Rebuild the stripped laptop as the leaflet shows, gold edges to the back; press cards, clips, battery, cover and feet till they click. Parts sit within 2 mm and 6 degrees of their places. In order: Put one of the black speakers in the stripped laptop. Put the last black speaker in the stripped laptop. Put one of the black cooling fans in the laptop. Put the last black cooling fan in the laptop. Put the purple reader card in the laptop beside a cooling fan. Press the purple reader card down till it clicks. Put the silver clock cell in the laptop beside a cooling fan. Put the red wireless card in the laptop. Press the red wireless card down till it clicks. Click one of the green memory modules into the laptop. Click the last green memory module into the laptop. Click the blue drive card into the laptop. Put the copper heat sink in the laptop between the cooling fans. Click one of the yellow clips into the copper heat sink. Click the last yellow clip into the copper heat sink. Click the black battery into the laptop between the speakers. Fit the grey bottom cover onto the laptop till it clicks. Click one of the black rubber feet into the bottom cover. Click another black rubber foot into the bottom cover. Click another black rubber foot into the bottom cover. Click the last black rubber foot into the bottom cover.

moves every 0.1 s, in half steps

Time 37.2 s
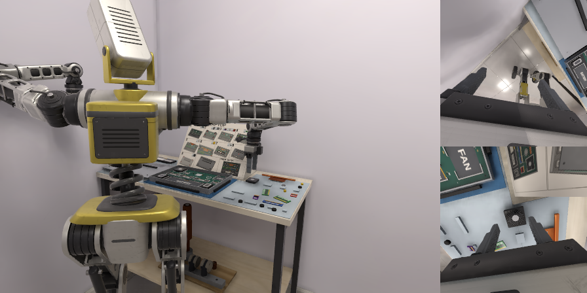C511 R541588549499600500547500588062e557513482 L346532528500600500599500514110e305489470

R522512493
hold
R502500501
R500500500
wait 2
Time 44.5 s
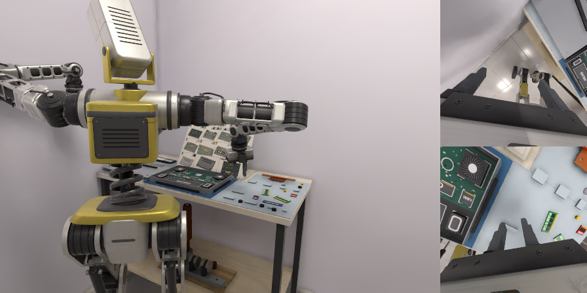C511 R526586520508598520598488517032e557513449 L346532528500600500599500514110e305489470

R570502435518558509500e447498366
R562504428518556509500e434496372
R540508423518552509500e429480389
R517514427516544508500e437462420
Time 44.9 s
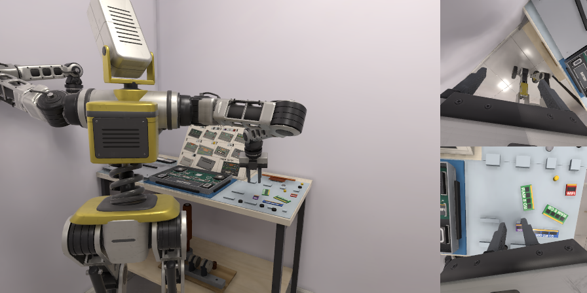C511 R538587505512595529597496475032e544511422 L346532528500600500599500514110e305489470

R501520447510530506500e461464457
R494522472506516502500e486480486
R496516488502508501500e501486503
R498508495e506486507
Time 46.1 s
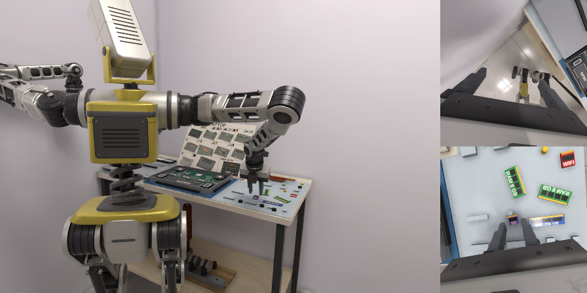C511 R539597499513593533592501460032e544503423 L346532528500600500599500514110e305489470

R505528510e521508528
R502518507e514504518
R500510504e511496515
Re506496511
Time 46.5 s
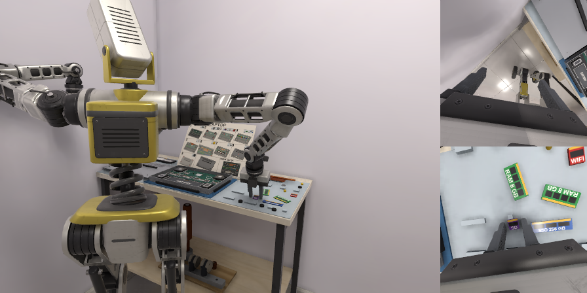C511 R540601501513593534592501460032e548504428 L346532528500600500599500514110e305489470

hold
hold
hold
R501500498500500500481
hold
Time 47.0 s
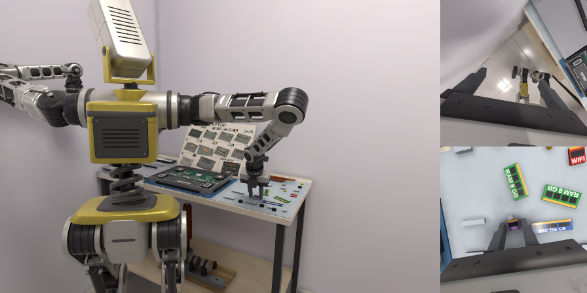C511 R540601501513593534592501461032e548504429 L346532528500600500599500514110e305489470

hold
hold
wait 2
R502482501
R505460504
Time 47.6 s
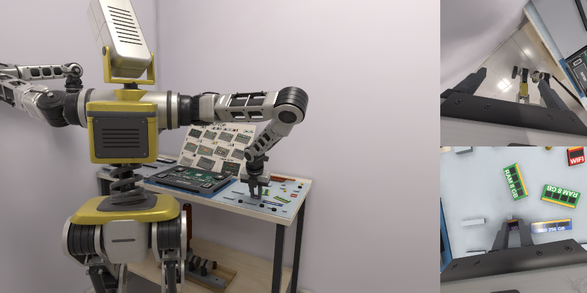C511 R540600501513593534592501460021e548503429 L346532528500600500599500514110e305489470

R511438517
R512426535497500501500
R484438563492502503500
R448462585492502505500
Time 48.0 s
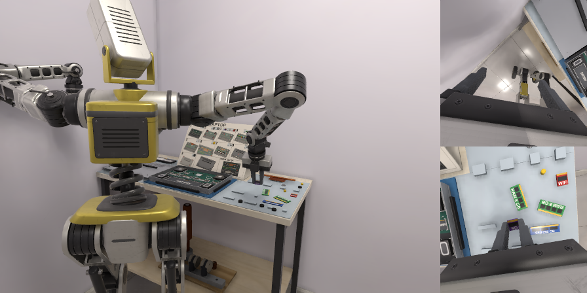C511 R540586508512594531592501460021e549494434 L346532528500600500599500514110e305489470

R422484592492502503500
R409496587492502503500
R400500575492502503500
R393500566492502503500
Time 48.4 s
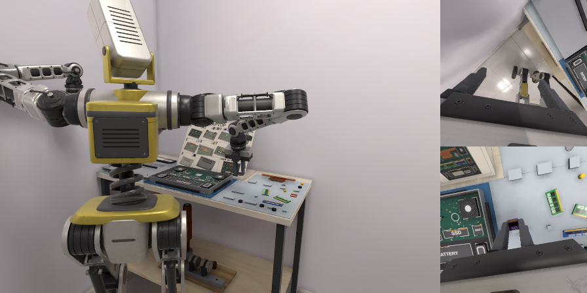C511 R521584526510596524591501458021e558505461 L346532528500600500599500514110e305489470

R385500554492502503500
R383500547492502505500
R390500558492502505500
R397502572492502505500e444538639
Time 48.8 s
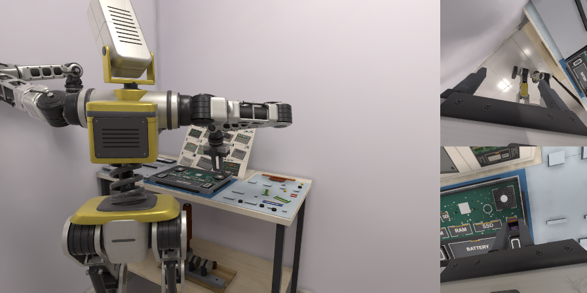C511 R497584538508598518590501457021e554517493 L346532528500600500599500514110e305489470

R401502580489502506500e434528627
R402500580492502505500e421520615
R404500581492502505500e416518600
R406504582492502505500e412514588
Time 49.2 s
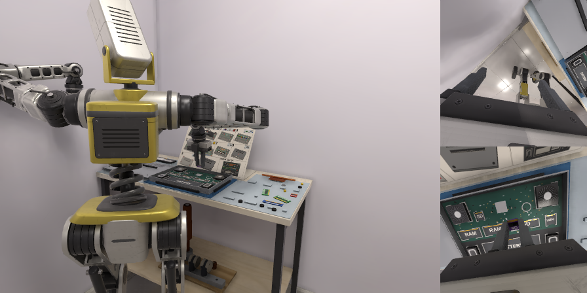C511 R475584555505599510589500455021e537522518 L346532528500600500599500514110e305489470

R414516574492502505500
R427528562494502504500
R453536538497502503500
R480536518
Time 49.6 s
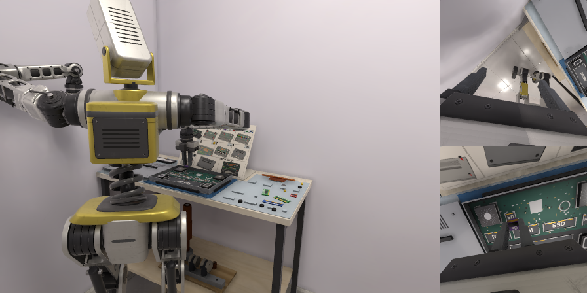C511 R460588567503600505588500453021e521526530 L346532528500600500599500514110e305489470

R495524507
R499510502500500500490
hold
hold
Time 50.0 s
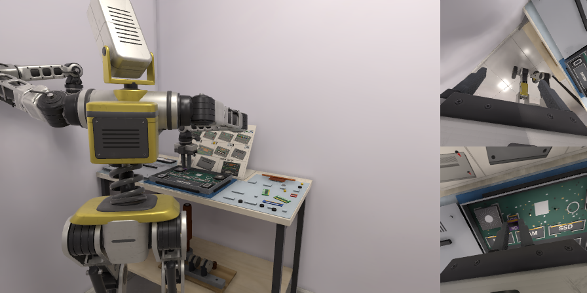C511 R459593569502600504588500453021e520527531 L346532528500600500599500514110e305489470

hold
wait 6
R502508501500500496500
R504516501498500493500
R502520501500500494500
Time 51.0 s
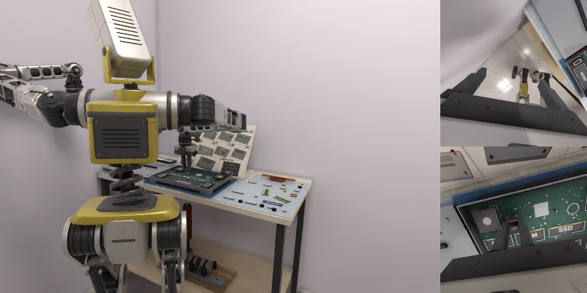C511 R460595569506600504588497453021e519528531 L346532528500600500599500514110e305489470

R500518500501500496500
R501514498
R501512498
R500508500
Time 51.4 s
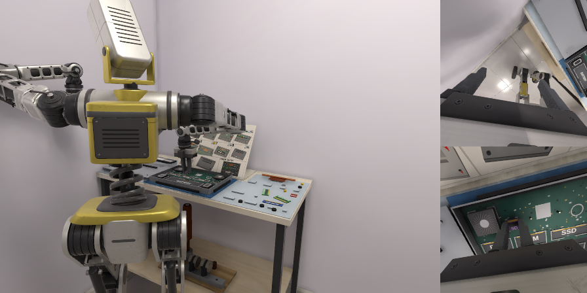C511 R460598569507600504588496453021e518529531 L346532528500600500599500514110e305489470

R498504499
R496502499
R494502498
R498504499498500506500
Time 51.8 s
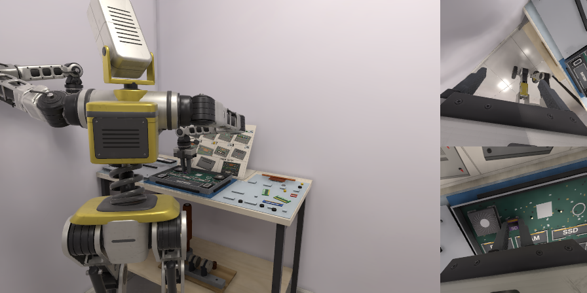C511 R459598568506600505588496453021e517529531 L346532528500600500599500514110e305489470

R500504500496500511500
R502506501
R502506501
R502506501500500500500
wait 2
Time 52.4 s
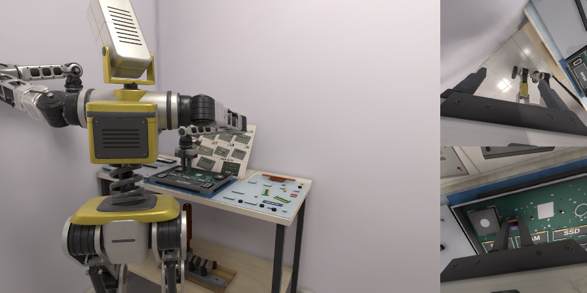C511 R459598569501600503588500453021e519530530 L346532528500600500599500514110e305489470

R502504501
R500500500500500500510
R500500500500500500507
hold
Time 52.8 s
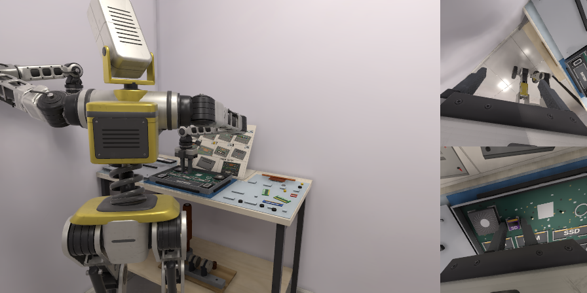C511 R459598569501600503588500453028e519530530 L346532528500600500599500514110e305489470

hold
hold
R500494500
R502490501
R502490501
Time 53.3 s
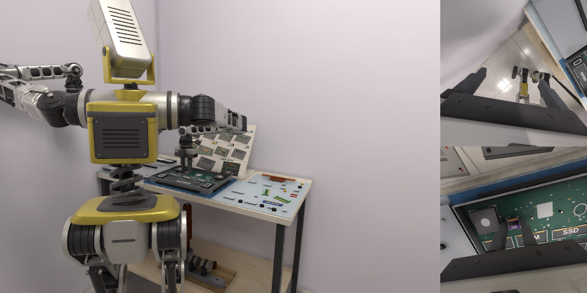C511 R459597569501600503588500453028e519529530 L346532528500600500599500514110e305489470

R501496503
R501498503
hold
hold
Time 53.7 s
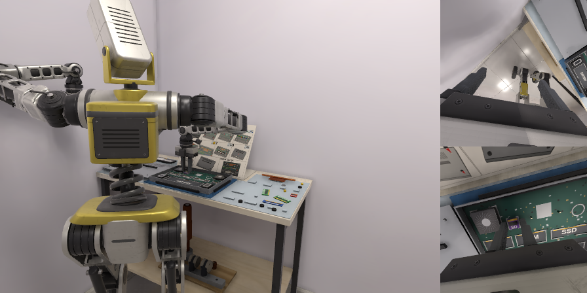C511 R459596569501600503588500453028e519529530 L346532528500600500599500514110e305489470

R500500500500500500472
hold
hold
hold
hold
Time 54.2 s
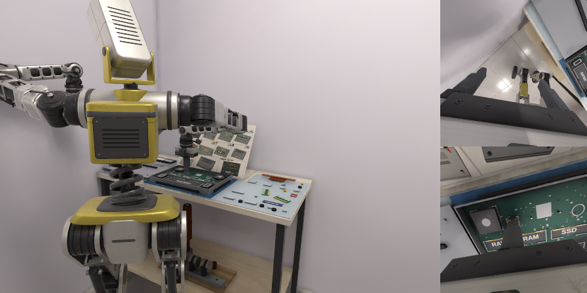C511 R459596569501600503588500453000e519529530 L346532528500600500599500514110e305489470

R500506500
R500510500
R500512500
R500512500
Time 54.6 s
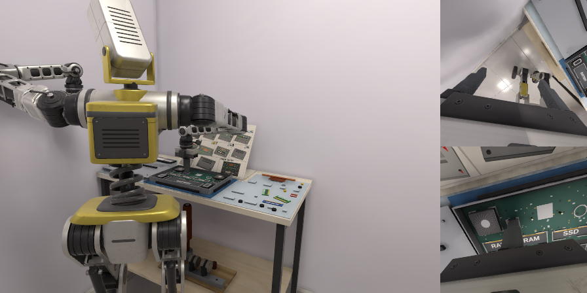C511 R459598569501600503588500453000e519530530 L346532528500600500599500514110e305489470

R501516498
R500518500
hold
hold
R501496498
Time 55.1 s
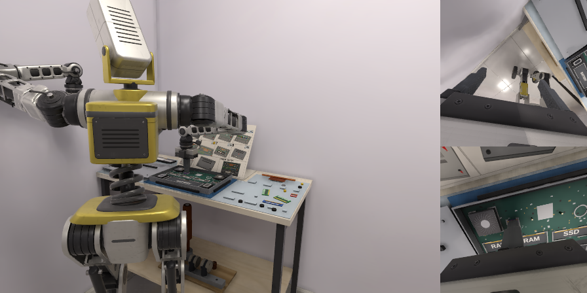C511 R459598569501600503588500453000e519530530 L346532528500600500599500514110e305489470

R505472498500500500530e508480501
R529444492500498500500
R560432484
R595456477500496500500
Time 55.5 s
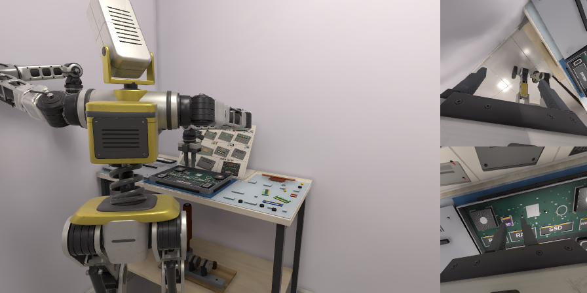C511 R466588567501600503589500454030e526525528 L346532528500600500599500514110e305489470

R618486473500494500500
R628500468498494499500
R626500467498494499500
R626500469
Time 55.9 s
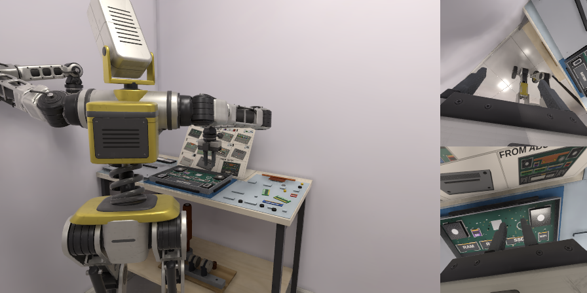C511 R492586561501600502591500458030e544521511 L346532528500600500599500514110e305489470

R628500468497496501500
R628500468497494501500
R628500468500494500500
R628500468498494499500
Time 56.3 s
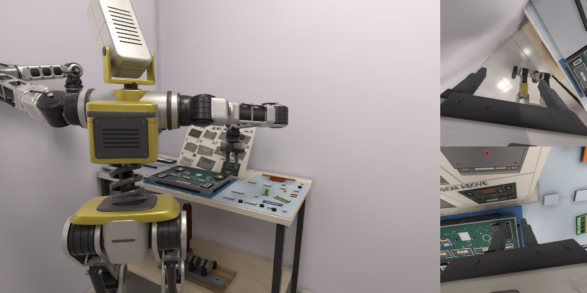C511 R516586555500600502592500461030e554516492 L346532528500600500599500514110e305489470

R627500470498496499500
R626500469500496500500
R626500467500494500500
R628500468498494499500
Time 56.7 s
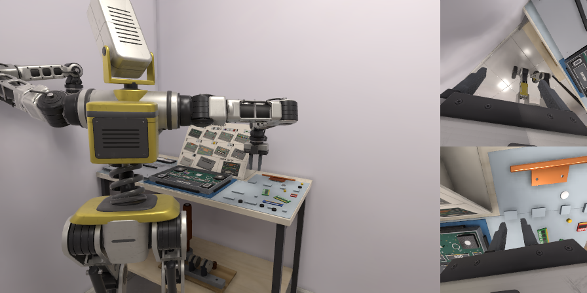C511 R544586549500600501593501464030e558511479 L346532528500600500599500514110e305489470

R626502469498494499500
R617508470
R603514473500496500500
R571522482
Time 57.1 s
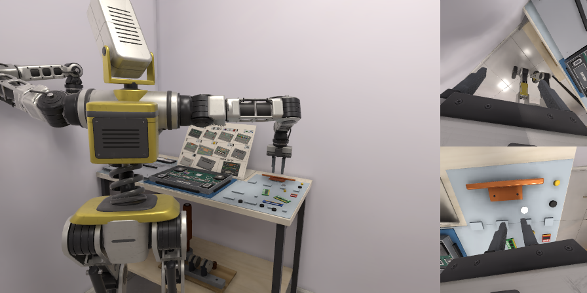C511 R570587542500600500594501467030e558509475 L346532528500600500599500514110e305489470

R538526491
R516520498499498497500
hold
R500502500
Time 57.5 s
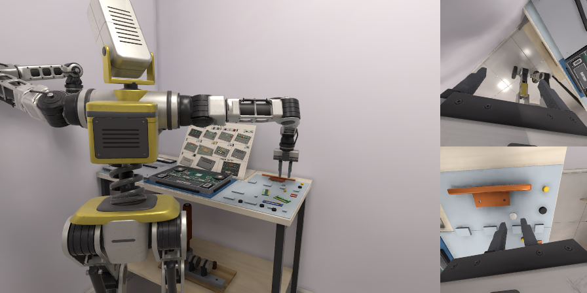C511 R578592541500600500595500469030e558510476 L346532528500600500599500514110e305489470

hold
hold
R500518500
R499534502
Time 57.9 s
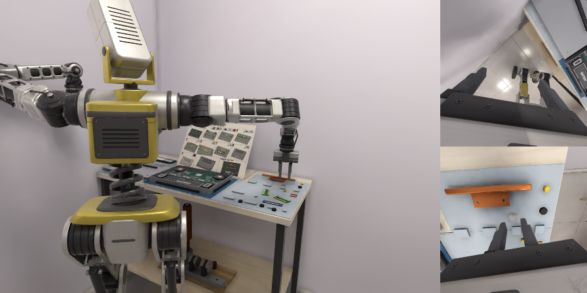C511 R578594540500600500595500469030e558511477 L346532528500600500599500514110e305489470

R501540503
R501536503
R500530500
R500520500
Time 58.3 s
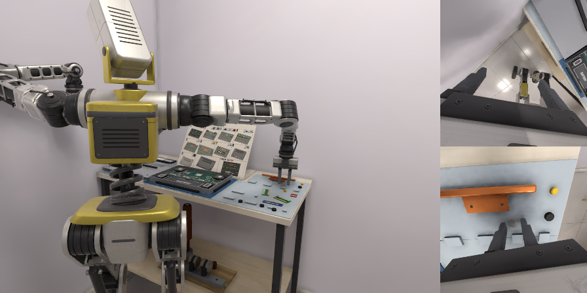C511 R578601541500600500595500469030e558513480 L346532528500600500599500514110e305489470

R500510500
R500504500
R500502500
hold
hold
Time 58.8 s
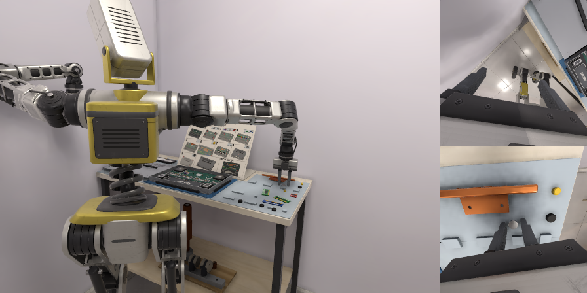C511 R578603541500600500595500469030e558513481 L346532528500600500599500514110e305489470

hold
hold
R500498500500500500486
hold
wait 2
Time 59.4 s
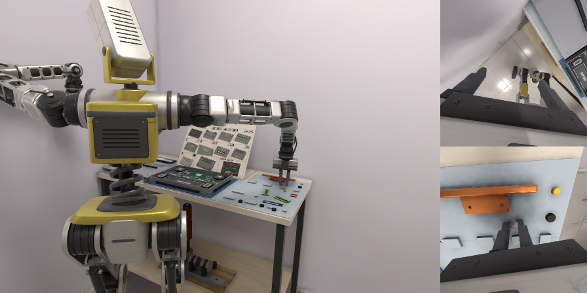C511 R578602541500600500595500469019e558513481 L346532528500600500599500514110e305489470

R500500500500500500491
hold
hold
hold
R500484500
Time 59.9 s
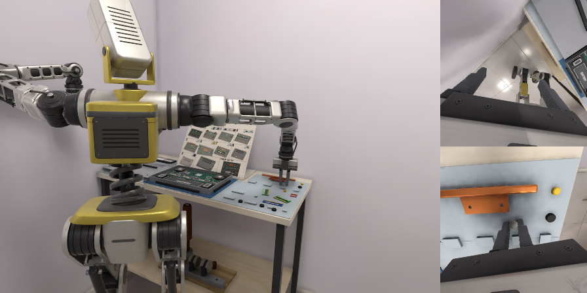C511 R578602541500600500595500469018e558513481 L346532528500600500599500514110e305489470

R498464499
R491440501502490501500
R475426503500480500500
R441434509500470500500
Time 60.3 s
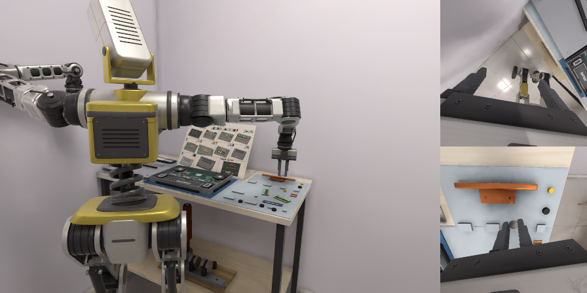C511 R574589541501600501598500478018e558510476 L346532528500600500599500514110e305489470

R407454513500462500500
R388478517499456502500
R382494517497456501500
R379502518499456502500
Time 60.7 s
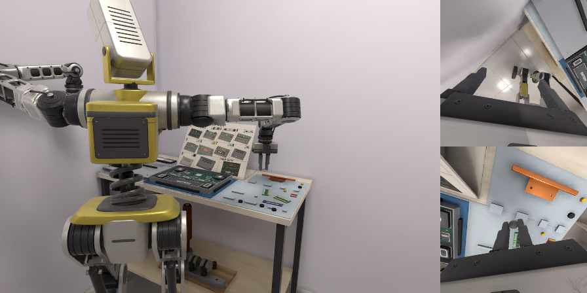C511 R550584545500600500599500510018e558509475 L346532528500600500599500514110e305489470

R379502518500458500500
R379500518500458500500
R379500518499456502500
R381500518499456502500
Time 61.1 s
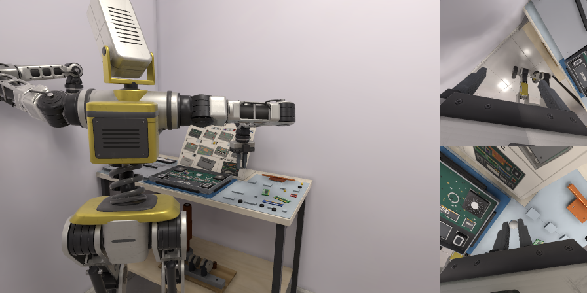C511 R527584548500600500592500538018e557513484 L346532528500600500599500514110e305489470

R382500517500456500500
R382502517500458500500e474526573
R382506517499458502500
R395516515499460502500
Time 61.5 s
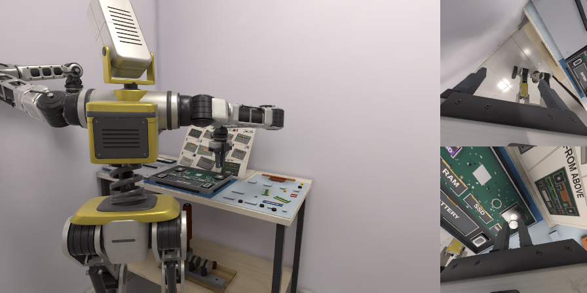C511 R502585551500600500575500566018e551519499 L346532528500600500599500514110e305489470

R414528512500466500500
R446534507502478501500
R475534503502488501500
R494522500
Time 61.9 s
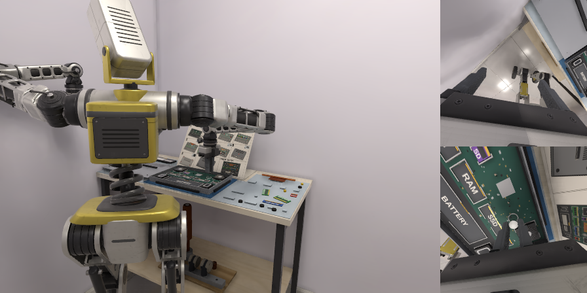C511 R489592553500600500562500578018e545525508 L346532528500600500599500514110e305489470

R500508500
hold
hold
R500500500
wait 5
R502508501500500496500
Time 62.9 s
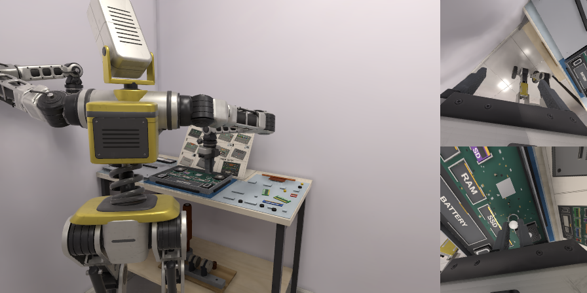C511 R489593553500600500562500578018e545525508 L346532528500600500599500514110e305489470

R502518501501500492500
R502520501503500493500
R500518500502500494500
R500514500
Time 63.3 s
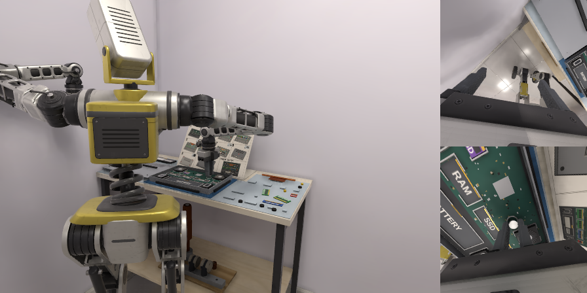C511 R489596553505600502562496578018e543527510 L346532528500600500599500514110e305489470

R500510500
R500506500
R498506499
R496504499
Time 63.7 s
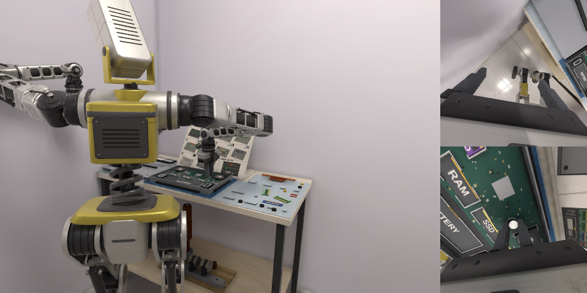C511 R489598553505600502562495578018e543528510 L346532528500600500599500514110e305489470

R494500498499500502500
R496500499498500506500
R500502500496500509500
R504504501499500508500
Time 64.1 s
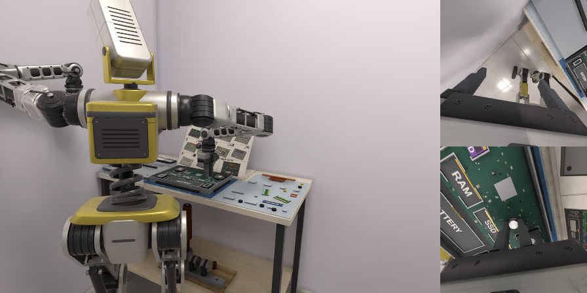C511 R488598553501600500562499579018e543528509 L346532528500600500599500514110e305489470

R504506501
hold
R502506501
hold
hold
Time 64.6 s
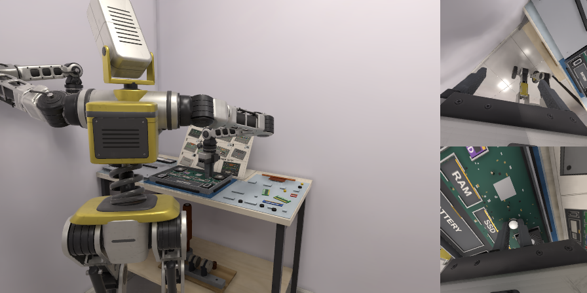C511 R489599553500600500562500578018e544527509 L346532528500600500599500514110e305489470

R500502500500500500510
R500498500500500500506
R500480500
R505458498500498500515
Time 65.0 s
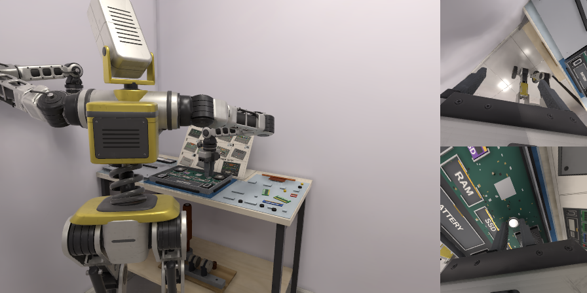C511 R489596553500600500562500579025e544527509 L346532528500600500599500514110e305489470

R527444487
R554444476500496500500
R583464462500492500500
R605488451500492500500
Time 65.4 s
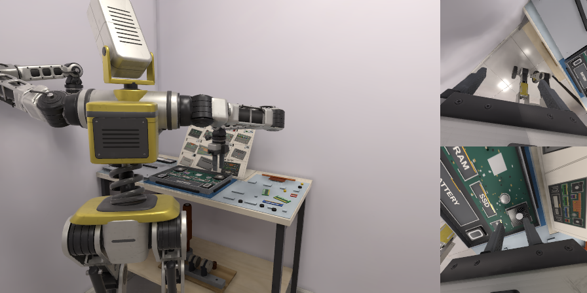C511 R500587548500600500559500581040e551520498 L346532528500600500599500514110e305489470

R613500447500492500500
R613500447498492499500
R613500447498492499500
R613500447500492500500
